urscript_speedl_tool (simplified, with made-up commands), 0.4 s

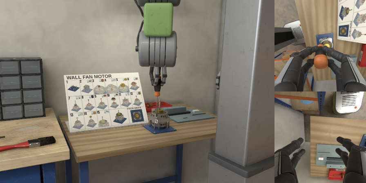R 492 215 1299, 0 100 0, -87 -1 -49, 90, tips 18 -53 146, 18 53 147, -18 53 147, -18 -53 147. L 100 180 1160, 0 100 0, -27 0 96, 7, tips 19 12 146, 18 -11 146, -18 -10 146, -18 12 146. Base. Camera 423, 0 19 98, 100 -1 0

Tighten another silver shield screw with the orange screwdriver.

right: speedl(in_tool([0.000, 0.000, 0.000, 0.00, 0.00, 0.00]), a=5)
right: rq_move(71)
right: set_thumb([0.000, 0.000, 0.000])
right: set_index([0.000, 0.000, 0.000])
right: set_middle([0.000, 0.000, 0.000])
right: set_ring([0.000, 0.000, 0.000])
left: speedl(in_tool([-0.001, -0.003, -0.001, 0.00, -0.01, -2.09]), a=5)
left: rq_move(255)
left: set_thumb([0.000, 0.000, 0.000])
left: set_index([0.000, 0.000, 0.000])
left: set_middle([0.000, 0.000, 0.000])
left: set_ring([0.000, 0.000, 0.000])
set_base([0.000, 0.000, 0.000])
